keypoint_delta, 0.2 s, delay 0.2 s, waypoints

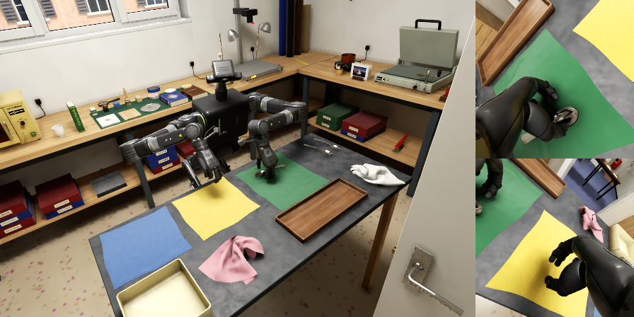R -163 741 1011, -5 100 7, 59 9 -80, 26, tips 15 26 124, 23 67 125, 6 67 125, -10 40 66, -21 39 60. L 61 786 1093, -15 94 31, -52 -34 78, 50, tips 15 -14 124, 24 -79 125, 6 -79 125, -10 -40 66, -22 -39 60. Base. Camera 823, -4 54 84, 100 8 0

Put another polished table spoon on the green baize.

R500500500497499504503500496i501500500m500500500r500500500l500500499 L541466521521512491506501468t500500500i500500500m500500500r500500500l500500500 B500500499
